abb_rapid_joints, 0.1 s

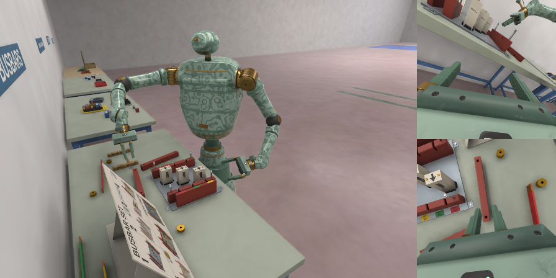R joints 92 47 -108 86 -95 45 -24, 583 -222 973, 35 39 -85, 74 -67 0, 24. L joints -18 31 -11 87 -55 59 -124, 327 206 826, 58 -81 -7, -76 -57 33, 110. Torso joints 389. Base. Camera 1362 511 1532, -84 -33 -43, -36 93 -2
T_ROB_R: MoveAbsJ [91.9,47.1,-107.8,85.9,-95.3,45.2,-24.5], vmax, fine, tool0;
T_ROB_R: g_MoveTo 24.2;
T_ROB_L: MoveAbsJ [-17.9,31.3,-11.1,87.0,-55.5,58.7,-124.0], vmax, fine, tool0;
T_ROB_L: g_MoveTo 110.0;
Set_torso [389.3];
Set_base [0.0,0.0,0.0];

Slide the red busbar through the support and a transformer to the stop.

T_ROB_R: MoveAbsJ [89.2,50.6,-105.5,80.1,-88.9,46.8,-36.8], vmax, fine, tool0;
Set_base [0.0,-0.1,0.0];
